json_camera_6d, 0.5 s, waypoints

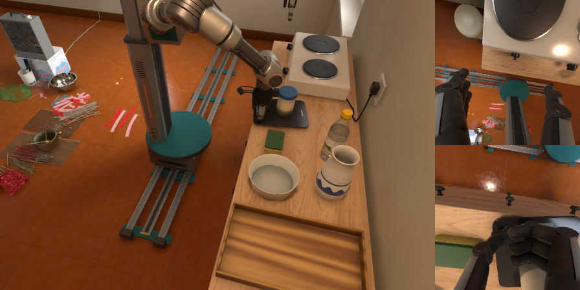R 168 -114 1164, 0 69 73, 4 -73 69, 0, tips 0 1 144, 23 11 109, 0 12 108, -23 11 108. L 350 -649 1415, 0 68 73, -15 72 -67, 126, tips 0 76 145, 23 -74 147, 0 -74 147, -23 -74 147. Base. Camera 809, 0 -68 -73
{"right": {"position": [0.168, -0.114, 1.164], "rotation": [-0.999, -0.028, 0.026, 0.039, -0.727, 0.686], "gripper": 0.000, "thumb": [0.000, 0.001, 0.144], "index": [0.023, 0.011, 0.109], "middle": [0.000, 0.012, 0.108], "ring": [-0.023, 0.011, 0.108]}, "left": {"position": [0.350, -0.649, 1.415], "rotation": [0.989, 0.111, -0.101, -0.150, 0.723, -0.674], "gripper": 0.126, "thumb": [0.000, 0.076, 0.145], "index": [0.023, -0.074, 0.147], "middle": [0.000, -0.074, 0.147], "ring": [-0.023, -0.074, 0.147]}, "base": [0.000, 0.000, 0.000]}

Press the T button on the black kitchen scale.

{"right": {"position": [0.167, -0.129, 1.148], "rotation": [-0.999, -0.030, 0.024, 0.039, -0.728, 0.684], "gripper": 0.000, "thumb": [0.000, -0.001, 0.146], "index": [0.023, 0.010, 0.108], "middle": [0.000, 0.012, 0.109], "ring": [-0.023, 0.011, 0.108]}, "left": {"position": [0.351, -0.648, 1.415], "rotation": [0.989, 0.112, -0.100, -0.150, 0.724, -0.674], "gripper": 0.126, "thumb": [0.000, 0.076, 0.145], "index": [0.023, -0.074, 0.147], "middle": [0.000, -0.074, 0.147], "ring": [-0.023, -0.074, 0.147]}, "base": [0.000, 0.000, 0.000]}
